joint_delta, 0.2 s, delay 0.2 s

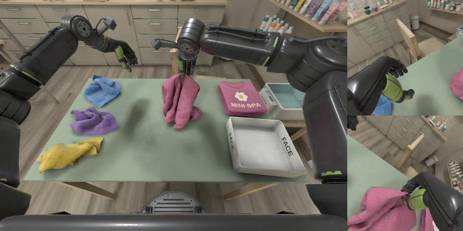R joints 100 19 -95 84 66 -76 71, 589 -35 172, -2 0 -100, 100 -2 -2, 0, tips 13 45 122, 21 56 125, 4 58 126, -13 51 122, -28 53 109. L joints 82 40 -65 71 84 -65 25, 641 187 192, -7 -37 -93, -98 19 0, 47, tips 15 -16 124, 21 -78 125, 4 -78 125, -12 -78 121, -27 -80 109. Torso joints 359. Base. Head 0 52. Camera 99 1 520, 61 0 -79, 0 -100 0

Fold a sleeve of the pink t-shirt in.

R443470472418433577489500t506525486i498481492m501489495r500500500l500500500 L500501500501500500500501t500500500i500500500m500499500r500500500l500500500 B500500500
